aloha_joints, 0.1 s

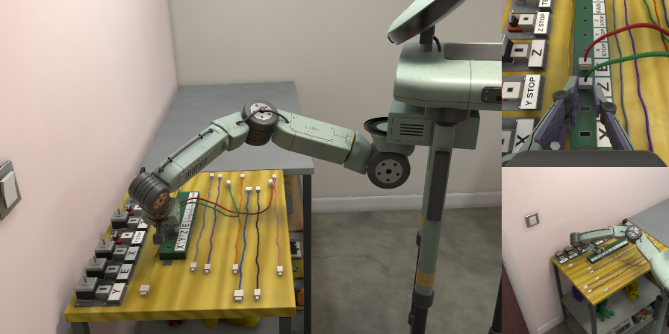R joints -9 112 -113 69 94 -110 141, 754 256 56, 19 -62 -76, -95 -30 0, 19. Torso joints 612. Base. Camera 151 1279 754, 31 -85 -42, -95 -32 -5
[-0.153, 1.946, -1.972, 1.200, 1.645, -1.924, 2.460, 0.16, 0.612, 0.000, 0.000, 0.000]

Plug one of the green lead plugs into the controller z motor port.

[-0.114, 1.933, -1.943, 1.223, 1.660, -1.879, 2.467, 0.00, 0.612, 0.000, 0.000, 0.000]
